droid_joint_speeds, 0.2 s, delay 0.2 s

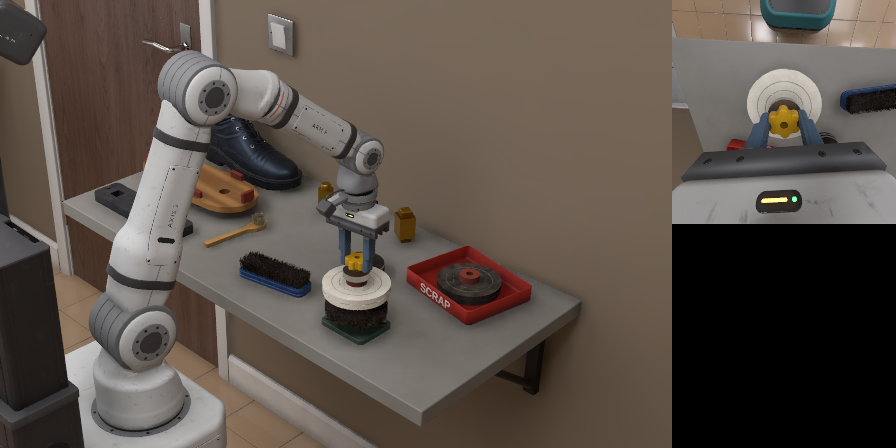R joints 7 16 112 0 53 164, 516 -60 146, -1 0 -100, -15 99 0, 40. Torso joints 418. Base. Camera -727 -1241 1169, 62 62 -48, 71 -71 1

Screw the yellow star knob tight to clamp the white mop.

[0.00, 0.00, 0.00, 0.00, 0.00, -0.01, 0.53, 0.000, 0.000, 0.000, 0.00]
